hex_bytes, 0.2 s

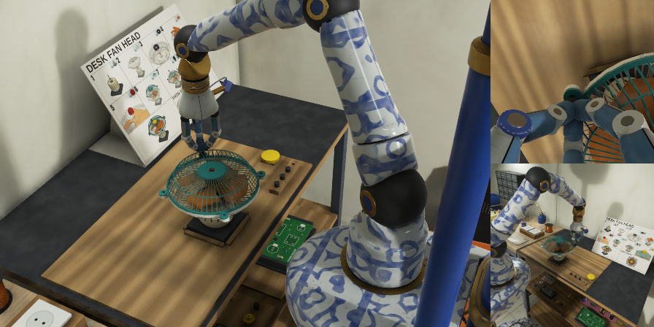R -132 799 1109, -1 100 -1, 26 0 -97, 0, tips 0 -5 146, 6 4 146, -5 4 146. Base. Camera 960, -2 61 79, 100 4 0

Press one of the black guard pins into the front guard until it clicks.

7F37FA77C800800800CCF8008107F37F87F17EA8127FF7F0800800800
